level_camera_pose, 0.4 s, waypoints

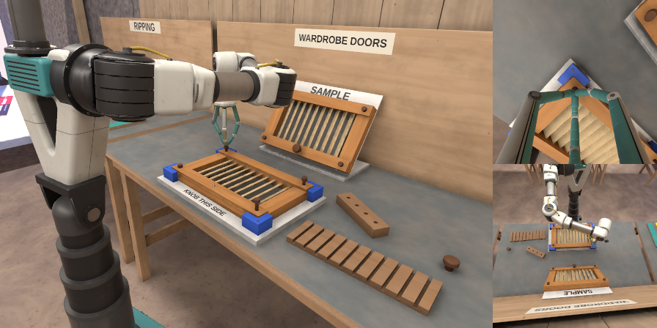R -75 455 1171, 0 100 0, 84 0 -53, 0, tips 0 -5 198, 5 3 197, -6 4 197. Base. Camera 549, 0 42 91, 100 0 0
R481614543500600500584500447000t500500500i500500500m500500500 B500500500

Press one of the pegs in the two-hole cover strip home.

R481619543500600500584500447000t500503499i497497499m502499499
